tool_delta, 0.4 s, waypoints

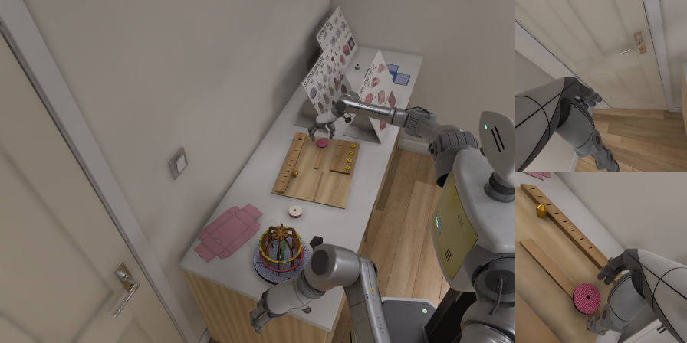R 227 1256 1399, 0 100 0, -100 0 7, 69, tips 12 8 134, 26 94 135, 7 93 135, -11 44 71. L -7 895 378, 0 100 0, 98 0 22, 104, tips 9 10 133, 25 -112 135, 6 -113 135, -11 -113 131. Base. Camera 1310, -5 73 69, 100 7 0

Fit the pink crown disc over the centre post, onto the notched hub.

R508500512500500500501t500500500i500500500m500500500r500500500 L500500500500500500500 B500500500
